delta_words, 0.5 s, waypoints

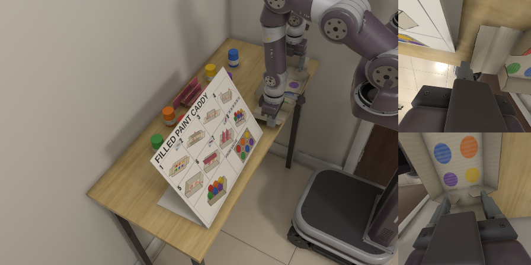R 280 902 1111, 0 100 0, -88 0 48, 73. L 167 928 830, 0 100 0, 48 0 88, 0. Base. Camera 969, -8 75 65, 99 10 0

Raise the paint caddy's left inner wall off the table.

R left 2 down 10 near 6 tipnear 1 tipright 1 close 15 L down 1 near 1 cw 1 open 1 B500500500
